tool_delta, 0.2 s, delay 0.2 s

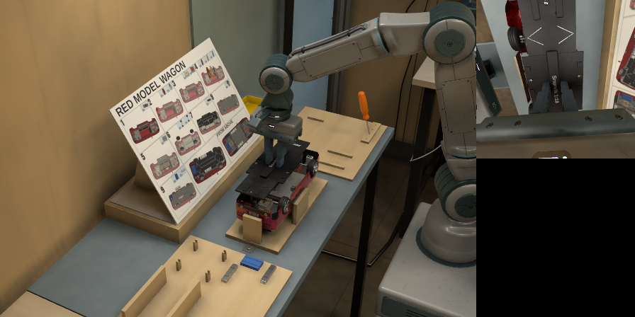R 72 840 1213, -1 100 1, -88 -1 48, 17. Camera 983, -1 57 82, 100 2 0

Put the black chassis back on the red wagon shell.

R500484516501500500483
